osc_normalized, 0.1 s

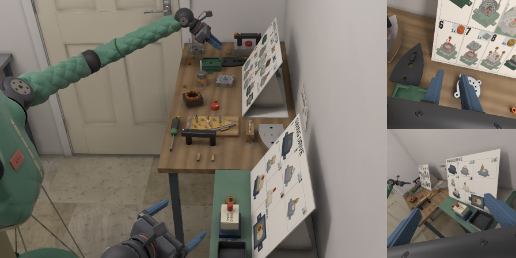R 710 -485 318, 61 76 -22, 71 -65 -27, 110. L 884 722 157, 74 -9 -67, -12 -99 0, 28. Base. Camera 757 -1247 1151, -1 80 -60, 100 -3 -5

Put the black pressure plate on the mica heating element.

[0.000, 0.000, 0.000, 0.000, 0.000, 0.000, -1.00, 0.057, 0.134, -0.092, 0.000, 0.000, 0.000, 0.49, 0.000, 0.000, 0.000]
